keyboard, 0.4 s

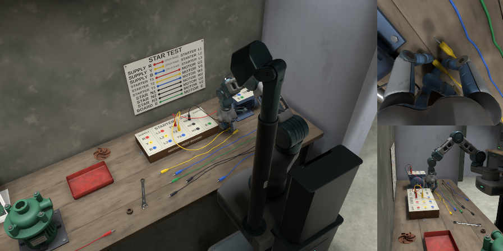R 134 1228 1317, 6 100 5, -76 8 -65, 0, tips 0 -37 158, 18 0 157, 0 -23 98, -8 0 153. Base. Camera 2006, -4 67 74, 100 7 0

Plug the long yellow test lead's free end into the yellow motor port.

> r33 w1 q1 index 2 0 2
